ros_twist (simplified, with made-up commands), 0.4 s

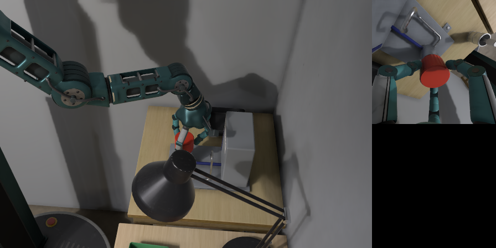R 483 263 906, -18 -8 -98, -90 -38 20, 54, tips 0 -36 152, 30 18 153, -29 17 152. Base. Camera 686 -498 1804, -18 67 -72, 96 28 3

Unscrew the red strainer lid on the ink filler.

twist: {linear: {x: 0.000, y: -0.001, z: 0.000}, angular: {x: 0.00, y: 0.01, z: -0.53}}
gripper: {position: 0.063}
thumb: {thumb_x: 0.000, thumb_y: -0.015, thumb_z: 0.001}
index: {index_x: 0.016, index_y: 0.011, index_z: -0.001}
middle: {middle_x: -0.018, middle_y: 0.011, middle_z: 0.000}
cmd_vel: {linear: {x: 0.000, y: 0.000}, angular: {z: 0.000}}
